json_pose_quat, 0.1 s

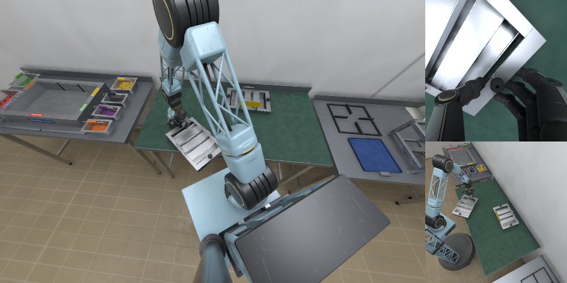R 639 104 45, 1 1 -100, 63 78 1, 36, tips 0 -34 176, 30 46 182, 0 25 179, -30 7 173. Base. Camera 1 174 836, 46 -23 -86, -44 -90 0
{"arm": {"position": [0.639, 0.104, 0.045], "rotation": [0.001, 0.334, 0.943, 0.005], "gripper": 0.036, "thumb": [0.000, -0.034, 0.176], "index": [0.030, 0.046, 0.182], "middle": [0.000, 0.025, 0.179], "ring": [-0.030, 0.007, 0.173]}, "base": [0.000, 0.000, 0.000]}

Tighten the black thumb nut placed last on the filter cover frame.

{"arm": {"position": [0.635, 0.101, 0.043], "rotation": [-0.003, 0.270, 0.963, 0.001], "gripper": 0.021, "thumb": [0.000, 0.000, 0.163], "index": [0.030, 0.003, 0.171], "middle": [0.000, 0.004, 0.172], "ring": [-0.030, 0.005, 0.172]}}
